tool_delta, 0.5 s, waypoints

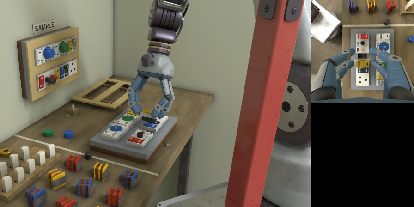R 2 388 838, -13 92 -37, -94 0 35, 32, tips 18 -24 146, 18 24 146, -18 28 148, -18 -28 147. Base. Camera 1265, 2 40 92, 100 -5 0

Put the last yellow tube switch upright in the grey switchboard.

R505501521499501503501t500500500i500500500m500487496r500513497 B500500500
